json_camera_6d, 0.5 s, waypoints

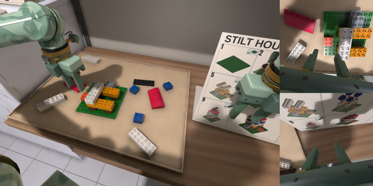R 281 61 362, 0 67 74, 97 18 -16, 43. L -227 -27 475, 1 66 75, 90 32 -29, 43. Base. Head 27 48. Camera 441, 0 -67 -74
{"right": {"position": [0.281, 0.061, 0.362], "rotation": [0.239, -0.719, 0.653, 0.971, 0.176, -0.162], "gripper": 0.043}, "left": {"position": [-0.227, -0.027, 0.475], "rotation": [0.431, -0.678, 0.596, 0.902, 0.316, -0.293], "gripper": 0.043}, "base": [0.000, 0.000, 0.000], "head": [0.471, 0.839]}

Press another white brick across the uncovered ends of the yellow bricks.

{"right": {"position": [0.281, 0.061, 0.361], "rotation": [0.239, -0.719, 0.653, 0.971, 0.175, -0.162], "gripper": 0.043}, "left": {"position": [-0.345, 0.009, 0.502], "rotation": [0.778, -0.471, 0.416, 0.629, 0.576, -0.522], "gripper": 0.043}, "base": [0.000, 0.000, 0.000], "head": [0.470, 0.839]}
